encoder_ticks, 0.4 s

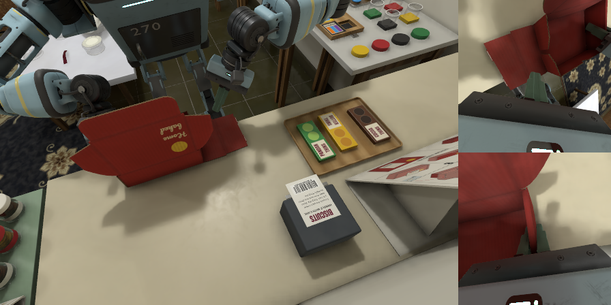R joints 97 56 -83 134 31 -83 79, 499 -222 25, 65 -2 -76, 1 -100 3, 9. L joints 113 43 -80 119 88 -68 43, 460 71 93, 8 -47 -88, -55 -76 36, 0. Torso joints 328. Base. Camera 913 -13 568, -53 11 -84, 33 94 -8
3154,2685,1107,3574,2397,1105,2945,9,3336,2539,1136,3406,3053,1278,2538,0,328,0,0,2048

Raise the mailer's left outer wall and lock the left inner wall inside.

3150,2678,1097,3569,2377,1095,2944,7,3277,2682,1107,3485,3014,1337,2655,0,327,0,0,2048
